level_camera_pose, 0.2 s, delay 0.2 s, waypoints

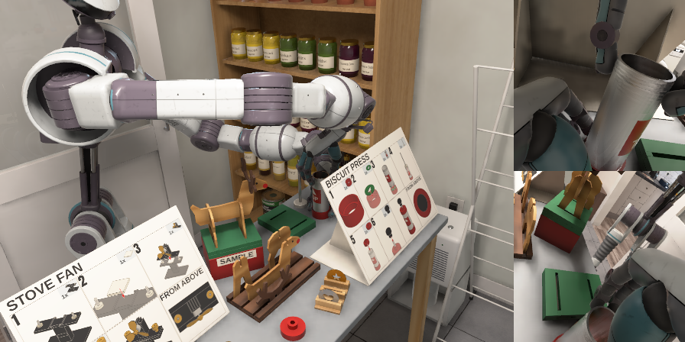R 146 698 1232, -2 100 1, -99 -2 -16, 47, tips 21 23 153, 34 90 155, 9 91 155. L 151 822 1238, -44 67 -59, -80 0 60, 33, tips 22 -21 153, 22 -93 155, 9 -56 79. Base. Camera 840, -4 47 88, 100 8 0
R537674558498600501401498484047t500500500i500500500m500500500 L538705559456567441420500560033t500500500i500500500m500500500 B500500500

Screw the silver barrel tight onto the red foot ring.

R536674558498600499426498433058t500496500i500507500m500506500 L538705560456568441420500560018t503469494i504530493m500501501
